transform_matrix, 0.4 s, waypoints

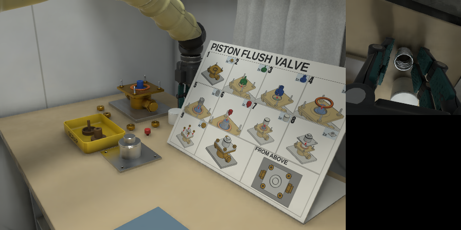R 960 95 28, -1 0 -100, 2 -100 0, 40. Camera 332 -757 437, 51 77 -38, 83 -55 0
matrix: 1.000 0.017 -0.007 0.960 0.017 -1.000 0.003 0.095 -0.006 -0.003 -1.000 0.028; gripper: 0.040

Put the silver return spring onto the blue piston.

matrix: 1.000 0.017 -0.007 0.960 0.017 -1.000 0.003 0.095 -0.007 -0.003 -1.000 0.029; gripper: 0.015
